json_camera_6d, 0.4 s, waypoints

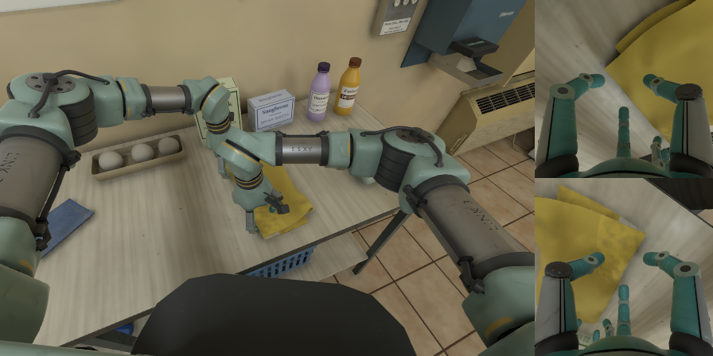R -25 94 631, 8 61 79, -94 32 -15, 63, tips 0 -39 147, 34 20 146, -34 19 147. L -112 -39 744, 8 61 79, 93 -32 16, 63, tips 0 40 147, 34 -19 147, -34 -20 147. Base. Head 5 50. Camera 1451, 0 -64 -77
{"right": {"position": [-0.025, 0.094, 0.631], "rotation": [0.341, 0.726, -0.597, -0.937, 0.318, -0.148], "gripper": 0.063, "thumb": [0.000, -0.039, 0.147], "index": [0.034, 0.020, 0.146], "middle": [-0.034, 0.019, 0.147]}, "left": {"position": [-0.112, -0.039, 0.744], "rotation": [-0.355, -0.723, 0.593, 0.932, -0.325, 0.161], "gripper": 0.063, "thumb": [0.000, 0.040, 0.147], "index": [0.034, -0.019, 0.147], "middle": [-0.034, -0.020, 0.147]}, "base": [0.000, 0.000, 0.000], "head": [0.086, 0.873]}

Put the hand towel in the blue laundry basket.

{"right": {"position": [-0.025, 0.101, 0.640], "rotation": [0.391, 0.710, -0.586, -0.917, 0.357, -0.179], "gripper": 0.063, "thumb": [0.000, -0.040, 0.147], "index": [0.034, 0.020, 0.146], "middle": [-0.034, 0.019, 0.147]}, "left": {"position": [-0.110, -0.032, 0.753], "rotation": [-0.395, -0.705, 0.589, 0.916, -0.349, 0.196], "gripper": 0.073, "thumb": [0.000, 0.045, 0.147], "index": [0.039, -0.022, 0.147], "middle": [-0.039, -0.023, 0.147]}, "base": [0.000, 0.000, 0.000], "head": [0.086, 0.873]}
